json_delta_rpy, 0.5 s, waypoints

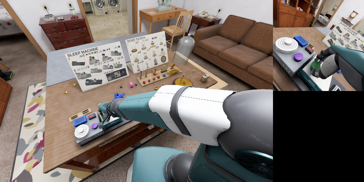R 269 393 102, -10 14 -98, 68 73 4, 28, tips 15 24 124, 24 67 126, 6 67 125. Base. Head 7 50. Camera 17 182 653, 64 8 -76, 12 -99 0

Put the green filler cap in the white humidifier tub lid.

{"arm": {"position": {"x": 0.2, "y": 0.9, "z": -8.3}, "rotation": {"roll": 0.1, "pitch": 0.0, "yaw": 0.0}, "grip": 0.14, "thumb": {"thumb_x": 1.1, "thumb_y": 16.0, "thumb_z": -3.9}, "index": {"index_x": -1.4, "index_y": -9.0, "index_z": -2.2}, "middle": {"middle_x": 0.6, "middle_y": -6.3, "middle_z": -2.1}}, "head": {"pan": 0.1, "tilt": 0.0}}
